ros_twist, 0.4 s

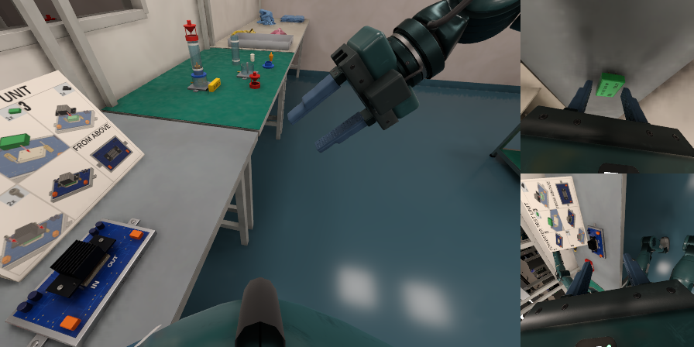R 379 -73 1086, 0 71 -71, -1 -71 -71, 56. L 383 771 826, 53 -3 -85, 28 95 15, 52. Base. Head 0 43. Camera 113 0 1248, 73 0 -68, 0 -100 0

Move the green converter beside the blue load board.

right_twist: {linear: {x: 0.000, y: 0.000, z: 0.000}, angular: {x: 0.00, y: 0.00, z: 0.00}}
right_gripper: {position: 0.056}
left_twist: {linear: {x: 0.003, y: 0.000, z: -0.006}, angular: {x: 0.00, y: 0.00, z: 0.00}}
left_gripper: {position: 0.052}
cmd_vel: {linear: {x: 0.000, y: 0.000}, angular: {z: 0.000}}
head: {pan: 0.00, tilt: 0.00}
